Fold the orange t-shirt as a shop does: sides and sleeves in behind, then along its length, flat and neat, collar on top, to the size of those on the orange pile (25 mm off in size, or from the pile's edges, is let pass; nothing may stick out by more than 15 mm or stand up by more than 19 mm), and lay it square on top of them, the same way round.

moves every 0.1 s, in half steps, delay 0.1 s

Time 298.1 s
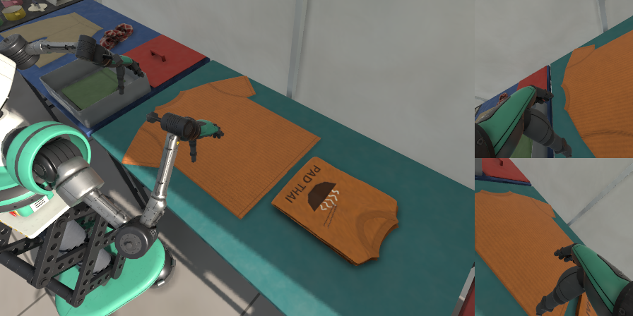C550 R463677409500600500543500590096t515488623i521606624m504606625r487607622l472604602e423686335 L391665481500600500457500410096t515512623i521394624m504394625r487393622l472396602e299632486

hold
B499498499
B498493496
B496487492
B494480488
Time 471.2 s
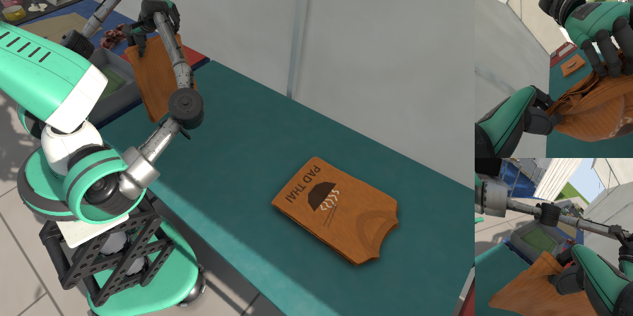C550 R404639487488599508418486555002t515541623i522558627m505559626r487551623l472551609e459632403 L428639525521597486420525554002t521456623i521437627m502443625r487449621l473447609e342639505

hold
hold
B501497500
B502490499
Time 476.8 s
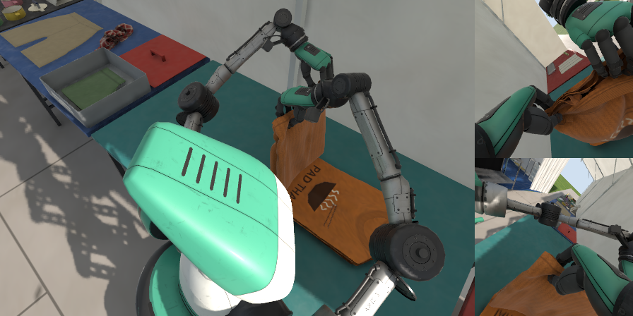C550 R525639392489599510425486565002t515541623i522558627m505559626r487551623l472551609e570632302 L553639427519597484426525562002t522456623i521437627m505443626r487449621l473447609e465639417

R487504508e494492503 L487504508
R482506512e492488503 L482506512
R480506511e492486503 L482508512500502500500
R484510510e494490503 L485510508
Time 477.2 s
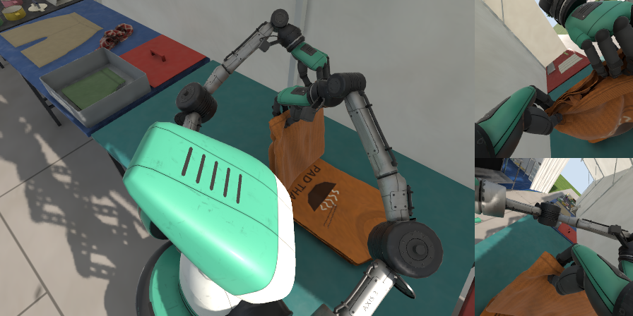C550 R523640394489599509425486565002t515541623i522558627m505559626r487551623l472551609e569631302 L551640428520597484426526563002t522456623i521437627m505443626r487449621l473447609e463640418

R487512506e498490500 L487512506
R494516503e501496496 L491518505
R496518501e505500495 L496520501502500502500
R498526500e509508493 L498526498
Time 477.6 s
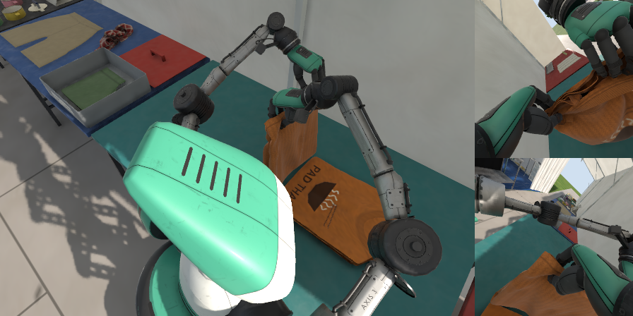C550 R520643395489599509425486565002t515541623i522558627m505559626r487551623l472551609e568630303 L549643430519597484427525563002t522456623i521437627m505443626r487449621l473447609e461641418

R500530498 L500530498502500502500
R501530496 L500530498503500505500
R501526496 L503524496
R505526491 L505524491503500505500
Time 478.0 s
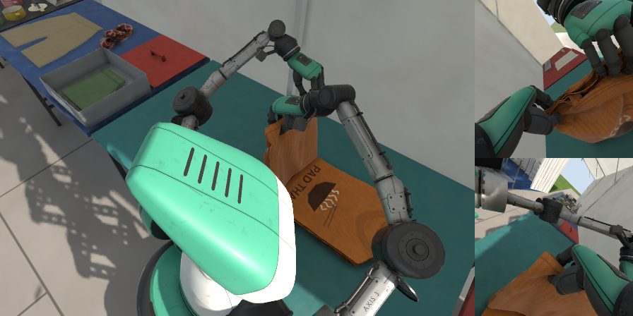C550 R520649395489599509425486565002t515541623i522558627m505559626r487551623l472551609e570632302 L549649430517598486426522564002t522456623i521437627m505443626r487449621l473447609e460644419

R512522488502500502500 L512522486503500505500
R519522482 L519520482503500505500
R523520479502500502500 L523520479503500505500
R525520477 L525520477505500505500
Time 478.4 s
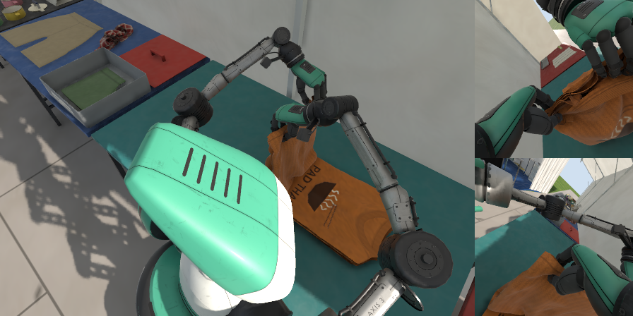C550 R523654392488599510425484565002t515541623i522558627m505559626r487551623l472551609e574635299 L551654427514598488426519564002t522457623i521437627m505443626r487449621l473447609e460645419

R525520477502500502500 L526520475505500505500e510498497
R523520477 L525520477503500505500e512496498
R521520479502500502500 L523518479504500503500
R521522481 L521520481503500505500
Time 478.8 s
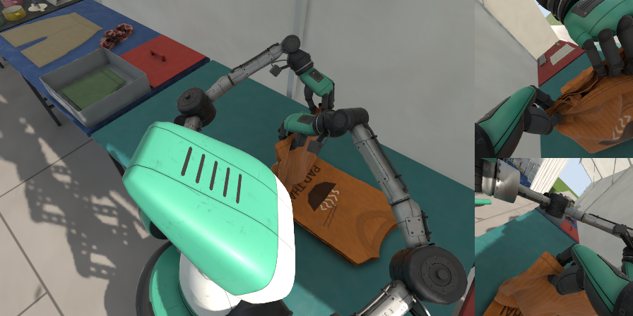C550 R528658388487598512426483564002t514541623i522558627m505559626r487551623l472551609e578639293 L556658423511599491425514565002t522457623i521437627m505443626r487449621l473447609e462645419

R521518483502500502500 L521518483503500505500
R519518482 L519520482503500505500
R517520482502500502500 L517518482503500505500
R514518484 L516516484504500503500
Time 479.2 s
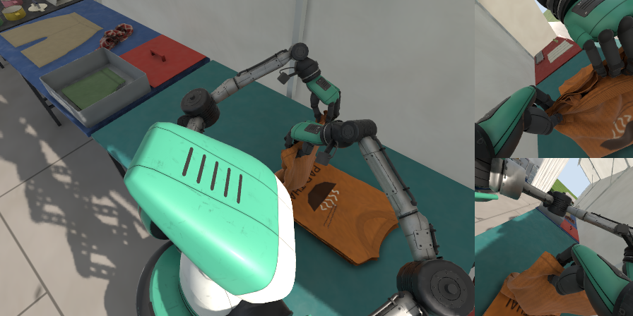C550 R532663384485598513426481564002t514541623i522558627m505559626r487551623l472551609e582643288 L560663419508599493425510565002t522457623i521437627m505443626r487449621l473447609e465645418

R516516484502500502500 L516516486504500503500
R516514486 L516514486503500505500
R516514488 L514514486503500505500
R512512488502500502500 L514512488504500503500
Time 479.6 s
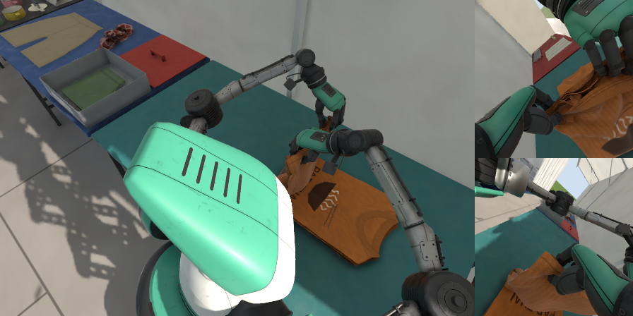C550 R535666381484598514426479564002t514541623i522558627m505559627r487551623l472551609e584646284 L564666416505600495425507566002t522457623i521438627m505443626r487449621l473447609e468646418

R512512488 L512512489504500503500
R510510489 L512510489
R509510491 L509508491502500502500
L505504495
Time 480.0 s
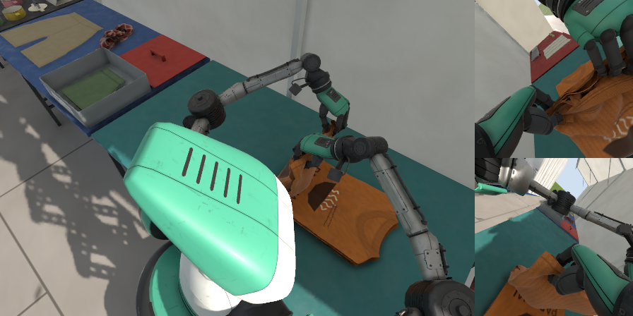C550 R537668379483597515426478564002t514541623i522558627m505559627r487551623l472551609e586649281 L566668414503600497425504566002t522457623i521438627m505443626r487449621l473447609e470646418

hold
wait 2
L500500500
hold
hold
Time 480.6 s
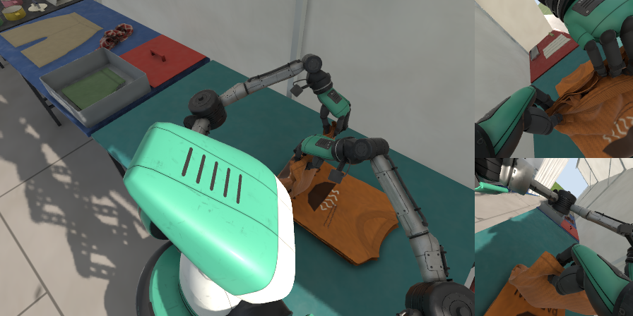C550 R538669379483598514426478564002t514541623i522558627m505559627r487551623l472551609e586650281 L566669414503600498425504566002t522457623i521438627m505443626r487449621l473447609e471646417

L500500500
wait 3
R507502493502500502500 L507502495502500502500
R514504488 L512504489
R519508482502500502500 L519506482503500505500
